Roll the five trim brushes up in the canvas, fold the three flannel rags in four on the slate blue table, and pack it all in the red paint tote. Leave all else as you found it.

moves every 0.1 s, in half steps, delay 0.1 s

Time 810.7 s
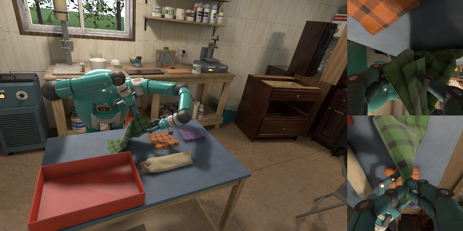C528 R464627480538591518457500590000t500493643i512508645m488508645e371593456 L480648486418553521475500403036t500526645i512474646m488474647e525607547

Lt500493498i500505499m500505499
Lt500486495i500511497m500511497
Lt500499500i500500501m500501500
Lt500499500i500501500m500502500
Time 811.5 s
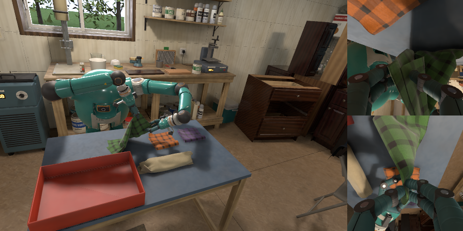C528 R464627480538591518457500590000t500493643i512508645m488508645e371593456 L480648486418553521475500403015t500515643i512483645m488483645e525607547

Lt500501501
Lt500501501i500499501m500499501
Lt500501501
hold
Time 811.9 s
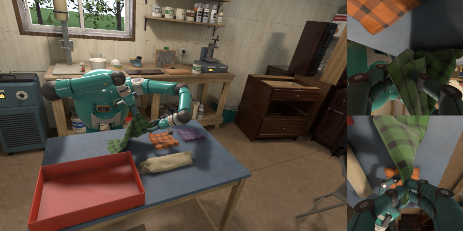C528 R464627480538591518457500590000t500493643i512508645m488508645e371593456 L480648486418553521475500403018t500516645i512482646m488482646e525607547

hold
Li500501500m500501500
Lt500496498i500504499m500504499
Lt500488495i500510497m500510497
Lt500481491i500515494m500515494
Lt500482491i500515494m500515494
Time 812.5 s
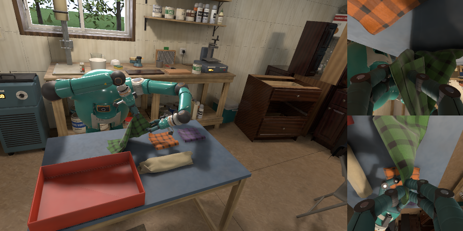C528 R464627480538591518457500590000t500493643i512508645m488508645e371593456 L480648486418553521475500403005t500509642i512487645m488488645e525607547

Lt500487494i500511496m500511496
Lm500511496
Li500510496m500511496
Lt500487494i500511496m500512495
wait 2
Lt500486493i500512495m500513495
hold
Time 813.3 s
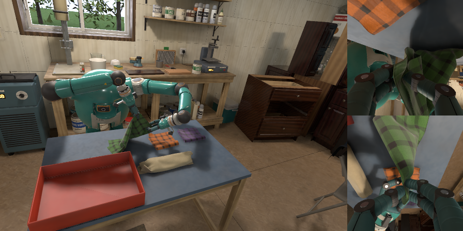C528 R464627480538591518457500590000t500493643i512508645m488508645e371593456 L480648486418553521475500403000t500505642i512492644m488491645e525607547

hold
Li500513495m500514494
R497498500 L499498502498500499500t500485492
R493494499500500497500 L496492502498496496500
R488486499499500494500 L493482502499492492500i500513494
R482482496499498492500e472492493 L492474504498488486500m500514494
R478478498500498490500e463492491 L489468504496486482500
